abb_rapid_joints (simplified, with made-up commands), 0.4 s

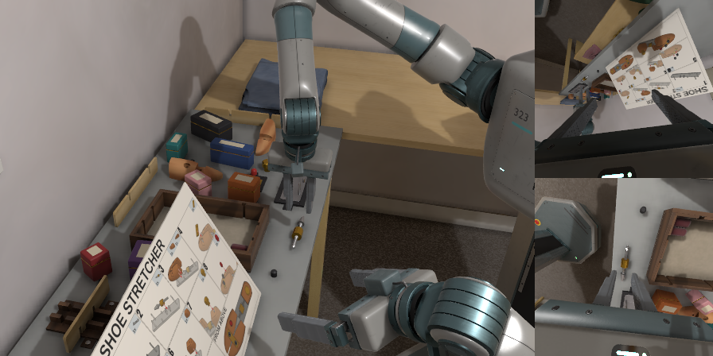R joints -48 138 29 125 -75 62 17, 449 -332 98, -15 -15 -98, 70 -72 0, 34. L joints 64 26 -28 86 94 -90 146, 698 82 284, 8 -82 -56, 99 12 -2, 128. Torso joints 671. Base. Camera 1104 563 905, -45 -70 -55, -85 52 2
T_ROB_R: MoveAbsJ [-48.5,138.2,29.2,125.5,-74.5,61.5,16.6], v10, fine, tool0;
T_ROB_R: g_MoveTo 34.5;
T_ROB_L: MoveAbsJ [63.9,25.7,-27.8,86.1,93.6,-90.2,145.8], v10, fine, tool0;
T_ROB_L: g_MoveTo 128.0;
Set_torso [671.3];
Set_base [0.0,0.0,0.0];

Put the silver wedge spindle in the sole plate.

T_ROB_R: MoveAbsJ [-51.3,138.5,28.7,125.7,-78.4,59.2,15.7], v40, fine, tool0;
T_ROB_L: MoveAbsJ [63.9,25.6,-27.8,86.0,93.6,-90.2,145.8], v10, fine, tool0;
Set_base [0.1,0.0,0.0];
